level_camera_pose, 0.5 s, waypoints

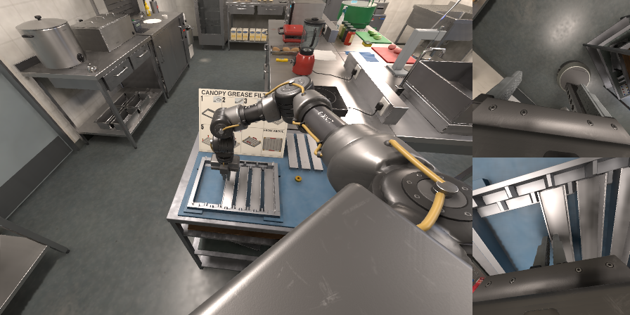R -43 662 482, 0 100 0, 99 0 -11, 8. L -600 374 -51, 0 100 0, 82 0 57, 110. Base. Head -35 48. Camera 700, 0 74 67, 100 0 0
R489666370500600500599500489008 L350594237500600500582500557110 B500500500 E500500

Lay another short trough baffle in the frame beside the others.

R502656375500600501599500489009
